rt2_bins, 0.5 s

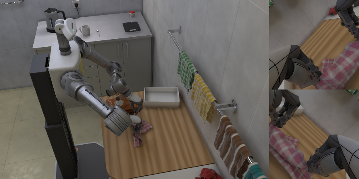R 412 -269 126, 1 0 -100, 99 13 1, 0, tips 18 45 135, 26 55 136, 7 58 136, -11 51 132. L 450 -99 120, 0 0 -100, -92 39 0, 0, tips 18 -47 134, 27 -55 136, 6 -56 136, -11 -52 131. Base. Camera 240 -1406 1400, 12 76 -63, 98 -18 -3

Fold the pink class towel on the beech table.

0 131 129 120 128 130 133 255 128 128 128 128 128 128 128 128 128 128 128 128 151 116 113 129 130 83 255 128 128 128 128 128 128 128 128 128 128 128 128 128 128 128
